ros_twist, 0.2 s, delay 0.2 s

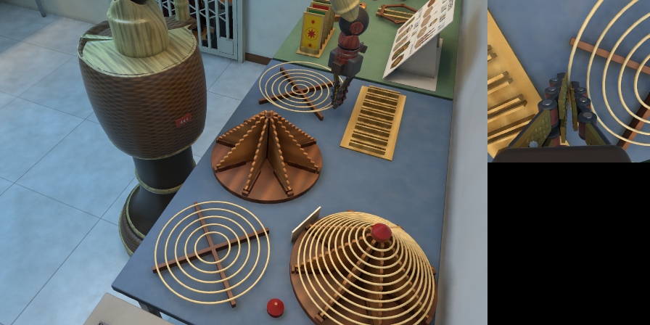R 459 450 54, 1 0 -100, -100 -2 -1, 3. Base. Camera 987 -455 825, -50 46 -73, 67 74 0

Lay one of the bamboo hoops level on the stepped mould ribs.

twist: {linear: {x: 0.052, y: -0.106, z: 0.196}, angular: {x: 0.00, y: 0.00, z: 0.00}}
gripper: {position: 0.000}
cmd_vel: {linear: {x: 0.000, y: 0.000}, angular: {z: 0.00}}
